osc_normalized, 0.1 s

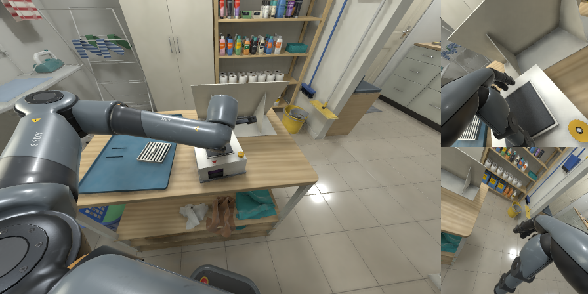R 380 -418 372, 1 0 -100, 100 0 1, 96, tips 17 -13 122, 29 106 123, 6 107 125, -18 107 121. L 534 134 120, 0 0 -100, -86 -51 0, 96, tips 17 15 121, 29 -108 122, 6 -110 124, -18 -109 120. Base. Head 15 45. Camera 129 20 512, 68 18 -71, 25 -97 0

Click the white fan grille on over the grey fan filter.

[0.000, 0.000, 0.000, 0.000, 0.000, 0.000, -1.00, 0.000, 0.000, 0.000, 0.000, 0.000, 0.000, 0.000, 0.000, 0.000, 0.000, 0.000, 0.000, 0.001, 0.000, 0.013, 0.000, 0.000, 0.000, -1.00, 0.000, 0.000, 0.000, 0.000, 0.000, 0.000, 0.000, 0.000, 0.000, 0.000, 0.000, 0.000, 0.000, 0.000, 0.000, 0.000, 0.000]
